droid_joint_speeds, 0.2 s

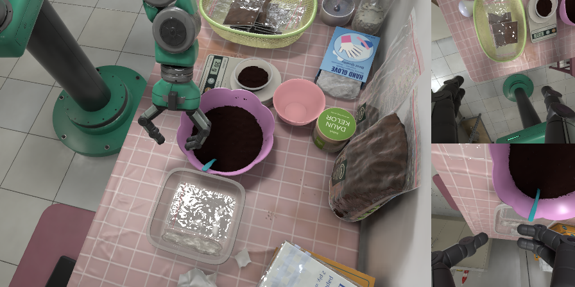R joints 44 15 -26 17 -2 20 -1, 617 -556 144, -12 -58 -81, 99 -6 -10, 43, tips 0 -31 130, 12 29 131, -12 29 131. L joints -21 12 -1 12 1 32 82, 630 -21 364, 0 0 -100, -49 -87 0, 126, tips 0 75 145, 12 -74 147, -12 -74 147. Camera 767 -815 747, -10 40 -91, 99 6 -8

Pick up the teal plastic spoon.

[0.25, 0.16, -0.16, -0.25, -0.32, 0.25, 0.74, 0.72, 0.000, 0.008, 0.001, 0.000, -0.008, -0.001, 0.000, -0.008, -0.001, 0.00, 0.00, 0.00, 0.00, 0.00, 0.00, 0.00, 0.00, 0.000, 0.000, 0.000, 0.000, 0.000, 0.000, 0.000, 0.000, 0.000]
